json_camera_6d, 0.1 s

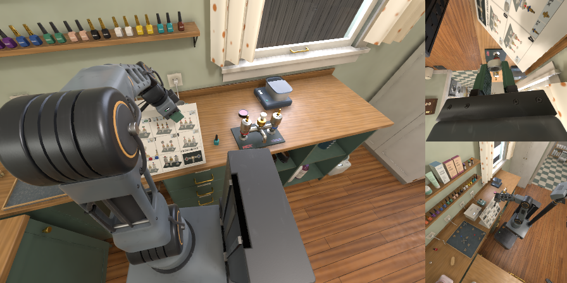R -134 -99 633, 37 40 84, -48 -69 54, 23. Base. Head -95 52. Camera 740, 0 -62 -79
{"arm": {"position": [-0.134, -0.099, 0.633], "rotation": [-0.793, 0.606, 0.061, -0.482, -0.686, 0.545], "gripper": 0.023}, "base": [0.000, 0.000, 0.000], "head": [-1.657, 0.906]}

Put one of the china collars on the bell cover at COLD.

{"arm": {"position": [-0.133, -0.099, 0.633], "rotation": [-0.793, 0.606, 0.060, -0.482, -0.686, 0.545], "gripper": 0.000}, "base": [-0.018, 0.000, 0.000], "head": [-1.654, 0.907]}
